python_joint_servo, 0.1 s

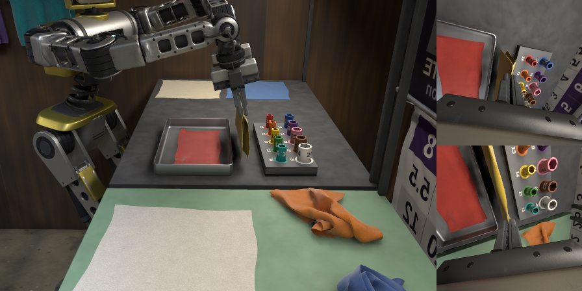R joints 93 22 -77 56 82 -90 -82, 623 -157 153, 22 10 -97, 88 42 24, 2. L joints 110 4 -106 65 -80 84 -6, 545 9 153, 21 10 -97, 88 41 24, 2. Torso joints 368. Base. Camera 966 -1072 507, -37 83 -42, 91 41 1
right.servo_j([1.621, 0.385, -1.336, 0.978, 1.427, -1.567, -1.433])
right.gripper.move(0.002)
left.servo_j([1.920, 0.065, -1.846, 1.142, -1.389, 1.473, -0.100])
left.gripper.move(0.002)
torso.move(0.368)
base.move(0.000, 0.000, 0.000)

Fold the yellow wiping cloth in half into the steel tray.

right.servo_j([1.589, 0.437, -1.334, 1.075, 1.417, -1.548, -1.392])
right.gripper.move(0.003)
left.servo_j([1.913, 0.070, -1.857, 1.202, -1.408, 1.451, -0.044])
left.gripper.move(0.003)
